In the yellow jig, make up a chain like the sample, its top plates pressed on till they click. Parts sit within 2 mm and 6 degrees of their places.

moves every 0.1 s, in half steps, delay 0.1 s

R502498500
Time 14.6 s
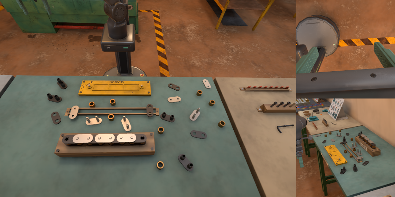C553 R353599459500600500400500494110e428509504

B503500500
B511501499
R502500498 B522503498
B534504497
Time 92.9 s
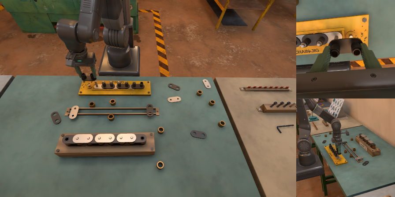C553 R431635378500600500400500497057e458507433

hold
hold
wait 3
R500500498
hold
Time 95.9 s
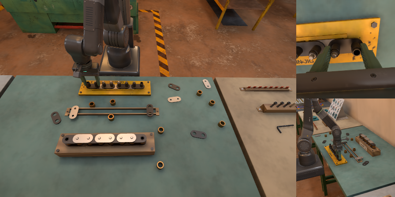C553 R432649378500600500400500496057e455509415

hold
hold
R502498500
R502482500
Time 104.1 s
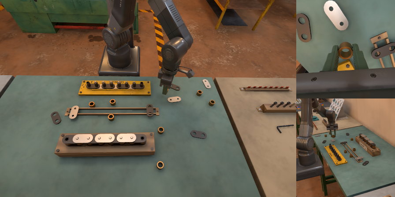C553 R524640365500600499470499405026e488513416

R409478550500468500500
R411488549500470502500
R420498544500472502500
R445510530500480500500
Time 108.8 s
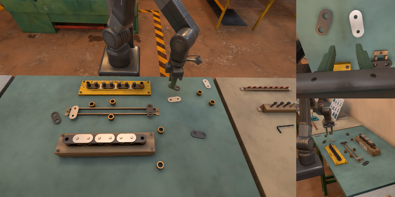C553 R537635370500600500503500400039e490512420

R603502476
R603502476
R603502474
R601502474
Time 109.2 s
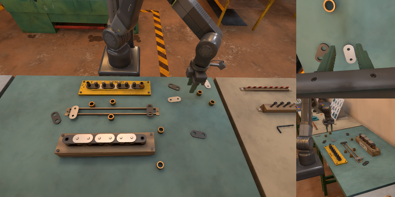C553 R560636364500600500503500400039e504519414

R603502476
R599504475
R593512476
R570522483
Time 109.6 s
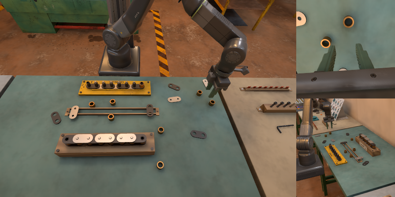C553 R582637359500600500503500400039e519529409

R538530492
R511526498
R500512500
hold
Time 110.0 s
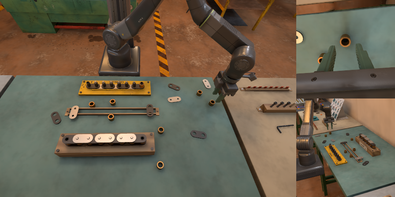C553 R590643357500600500503500400039e527537407

hold
hold
hold
R498496502
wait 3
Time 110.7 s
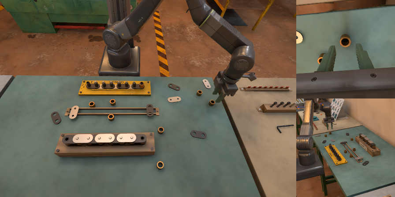C553 R590643357500600500503500400039e527537407

R497514504
R497532504
R498546502
R498550502
R498542502
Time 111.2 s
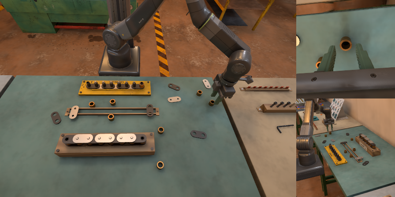C553 R590649357500600500503500400039e529539406

R498528502
R498512500
hold
R498498502
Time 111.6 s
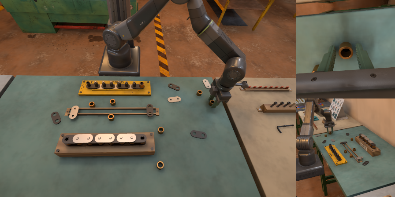C553 R590656357500600500503500400039e532542404

R498498502500500502461
hold
R498498502500500500500
hold
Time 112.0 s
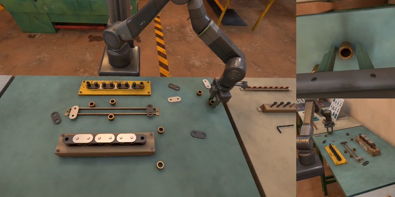C553 R590656357499600500503500400039e532542404

hold
hold
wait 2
R500480500
R494462501
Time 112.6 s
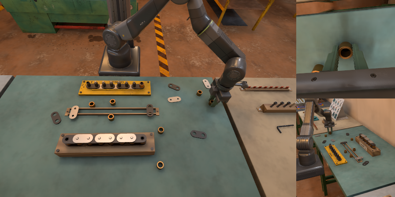C553 R590656357500600500503500400026e532542404

R468452507
R439456515
R412472520
R397490524
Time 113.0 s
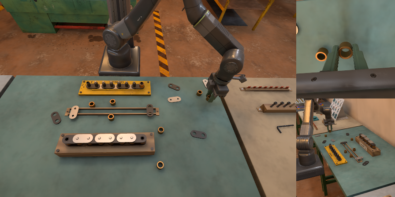C553 R581647359500600500503500400026e525535407

R391496525
R391496525
R391492525
R391488525
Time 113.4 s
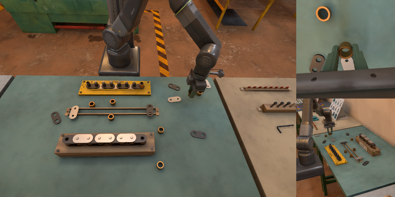C553 R558646364500600500503500400026e511524411

R391482523
R393476523
R393470523
R393468523
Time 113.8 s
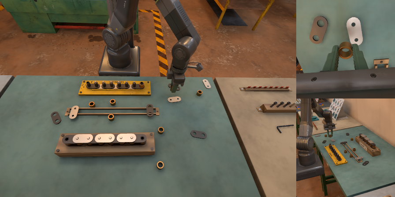C553 R534642369500600500503500400026e496516416

R395470524
R393474523
R391480525
R391488525
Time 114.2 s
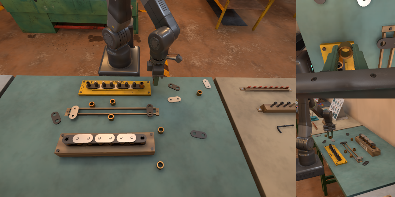C553 R511636374500600500503500400026e479509425

R395496522
R406500519
R433510514
R462520508
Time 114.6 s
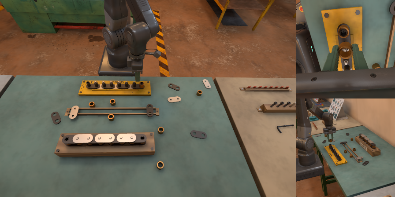C553 R490636379501600500503500400026e466507433

R484516501
hold
hold
hold
hold
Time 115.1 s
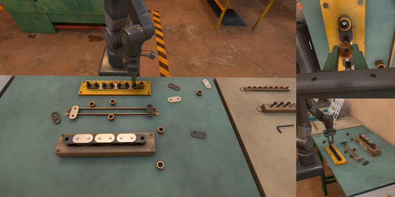C553 R487638380500600500503500400026e466507433

hold
R502500498
hold
R500500500
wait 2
R500510500
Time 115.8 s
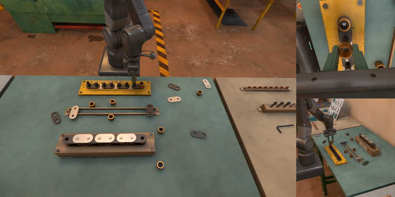C553 R487638380500600500503500400026e466507432

R500518500
R500522500
R498520500
R500520500
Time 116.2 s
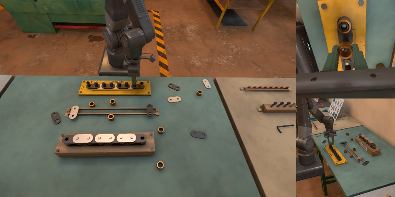C553 R487642380500600500503500400026e469507429

R500520502
R500522502
R500522500
R498520500
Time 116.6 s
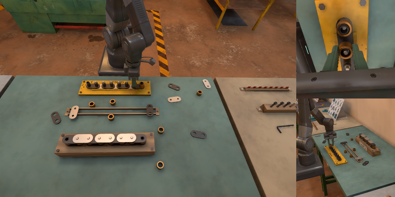C553 R487647380500600500503500400026e472508424

R498516500
R500510500
hold
hold
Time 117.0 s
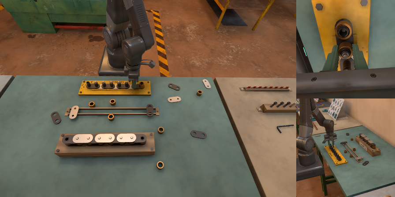C553 R487650380500600500503500400026e475509421

R498500502500500500514
hold
hold
R500500500
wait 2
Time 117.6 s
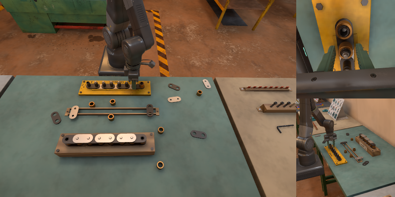C553 R487650380500600500503500400040e475509421

R498498500
R498484500
R500466500
R504440501
R514426500
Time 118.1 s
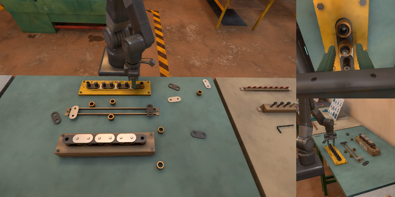C553 R487646380500600500503500400040e472508424

R547444497
R582472493
R601492492
R605500492
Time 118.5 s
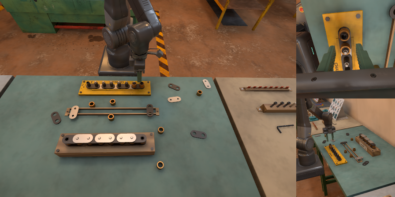C553 R497635379500600500503500400040e468507432

R605504492
R605504492
R604504494
R602504494
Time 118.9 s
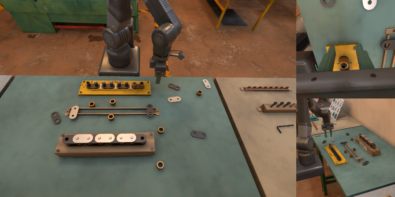C553 R519635377499600500503500400040e480509426

R603504492
R603504492
R603504492
R603502492
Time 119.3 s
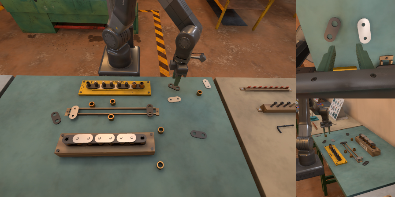C553 R542636376499600500503500400040e494513422

R603502492
R600504494
R592510494
R580518495
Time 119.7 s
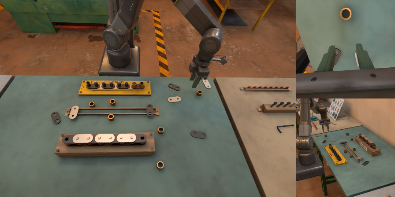C553 R565637374499600500503500400040e508520418

R551526498
R520528499
R502518498
R498506500
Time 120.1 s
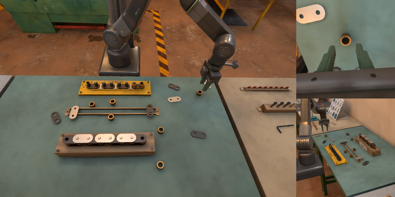C553 R577642373499600500503500400040e518526416

hold
hold
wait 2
R496498501
hold
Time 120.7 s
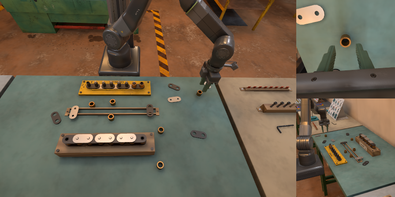C553 R577643373500600500503500400040e518527416

R498498502
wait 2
R498514502
R498532502
R498546500
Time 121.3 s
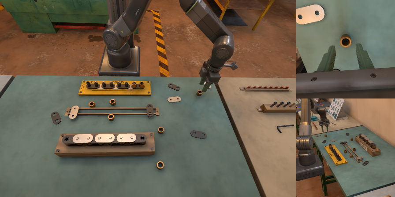C553 R577644373500600500503500400040e518527416

R496550499
R496542501
R498526502
R500512502
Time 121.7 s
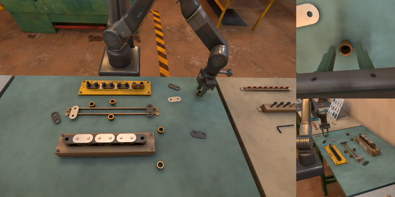C553 R576654373499600500503500400040e523531414

hold
R498498500
R498498500500500500461
hold
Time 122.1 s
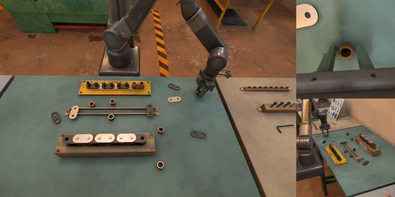C553 R576656373500600500503500400040e524532413

hold
hold
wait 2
R498482500
R494464501
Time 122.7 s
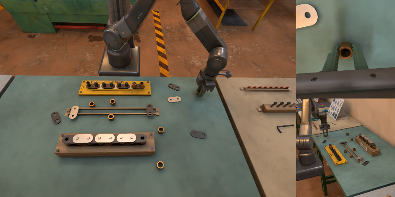C553 R577656373499600500503500400026e524532413

R471454503
R444456505
R418470505
R400488506500500500500
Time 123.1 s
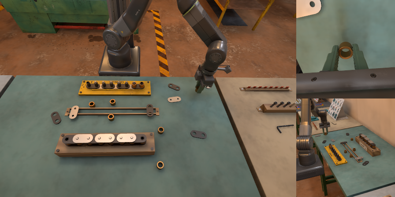C553 R571648374500600500503500400026e517526415

R392494507
R392488507
R394482507
R395476508
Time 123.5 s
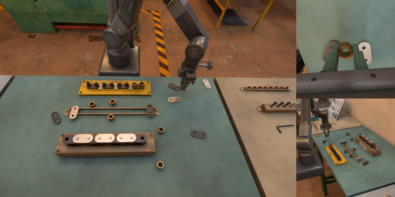C553 R548645375500600500503500400026e503518418

R395472508
R396468506
R396470506
R395472508
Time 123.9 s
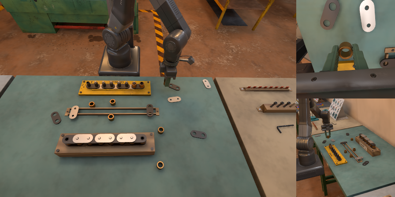C553 R526640376500600500503500400026e486511423

R395480508
R394488507
R392496505
R392498505
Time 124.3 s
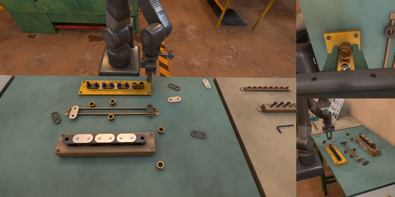C553 R503635378500600500503500400026e471507430

R398498506
R408500506
R435512502
R464520500
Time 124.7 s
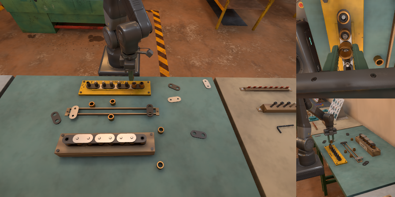C553 R481635380501600500503500400026e462506436

R486514500
hold
R500500500
hold
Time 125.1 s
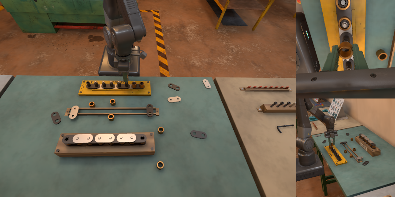C553 R477638380500600500503500400026e463506435

hold
hold
R500500498
R502500498
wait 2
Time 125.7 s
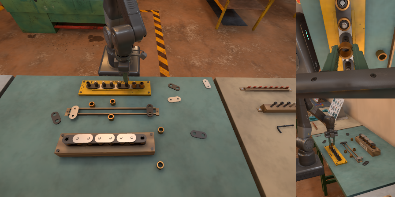C553 R477638379500600500503500400026e463506434

hold
R500510500
R498518500
R500522500
R500520500
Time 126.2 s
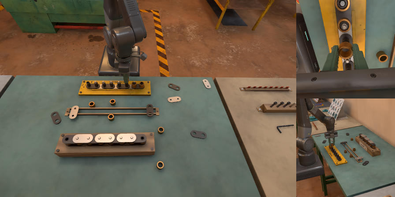C553 R477640379500600500503500400026e465507432

R500520500
R498520502
R498522502
R500522500
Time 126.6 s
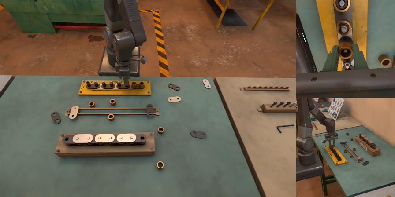C553 R477645379500600500503500400026e468507427

R500520500
R500518500
hold
hold
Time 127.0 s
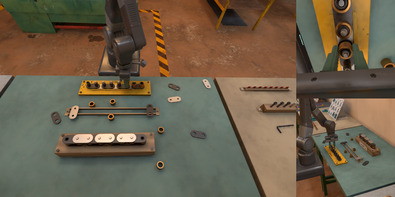C553 R477650379500600500503500400026e471509421

hold
R498500502500500500513
hold
R500500500
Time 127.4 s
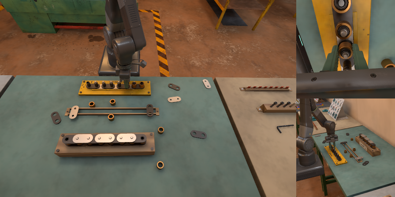C553 R477650379500600500503500400027e471509421

hold
R500496500
R500482500
R500462500
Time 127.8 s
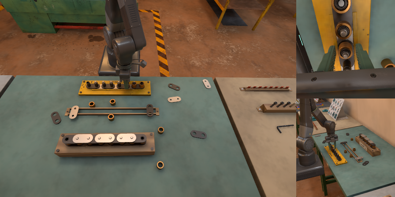C553 R477649379500600500503500400039e471509421

R505436493
R514422478
R535446449
R555480422
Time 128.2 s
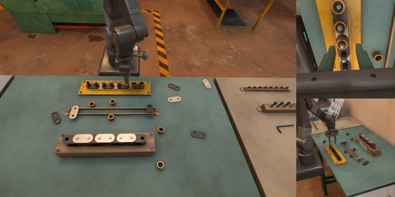C553 R479636376500600500503500400039e464507433

R565500407
R566504405
R564504407
R563504409
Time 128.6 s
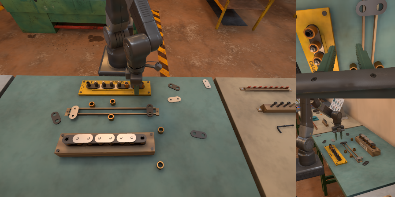C553 R493635356499600501503501400039e473509419

R563504409
R564502407
R563502409
R561504411
